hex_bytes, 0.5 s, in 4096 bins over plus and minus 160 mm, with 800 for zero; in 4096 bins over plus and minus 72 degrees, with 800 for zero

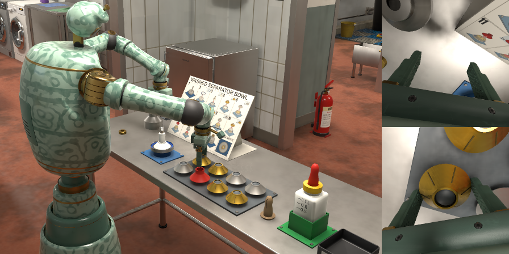R 54 850 1718, -1 100 0, -26 0 -97, 79. L -138 764 2062, 1 100 -1, 86 -1 -52, 75. Base. Camera 873, 0 38 93, 100 -1 0

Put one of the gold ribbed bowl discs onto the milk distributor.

75A7CD52D8008008005F1AA9429813800809801511800800800
